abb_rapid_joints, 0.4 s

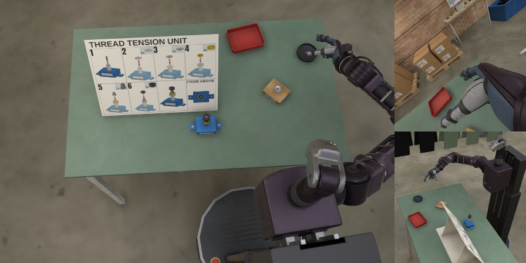R joints 53 65 -35 125 53 -67 128, 533 -201 221, 53 74 -41, 68 -66 -31, 81, tips 13 -11 103, 20 89 104, 5 90 105, -9 34 55, -18 32 50. Torso joints 614. Base. Camera -66 281 1278, 33 -6 -94, -15 -99 0
MoveAbsJ [53.0,65.2,-35.3,124.7,53.3,-67.5,128.2], vmax, fine, tool0;
g_MoveTo 80.6;
Set_thumb [12.6,-10.6,103.2];
Set_index [19.8,88.9,104.3];
Set_middle [5.2,89.6,105.3];
Set_ring [-8.6,34.0,55.3];
Set_little [-18.2,32.4,50.4];
Set_torso [614.3];
Set_base [0.0,0.0,0.0];

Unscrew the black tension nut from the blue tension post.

MoveAbsJ [75.5,40.3,-58.9,118.3,60.8,-66.4,107.2], vmax, fine, tool0;
Set_thumb [12.5,-10.3,103.3];
Set_index [19.9,89.0,104.3];
Set_middle [5.3,89.6,105.3];
Set_ring [-8.6,34.2,55.2];
Set_little [-18.0,32.4,50.3];
Set_torso [615.3];
Set_base [0.0,0.2,0.0];
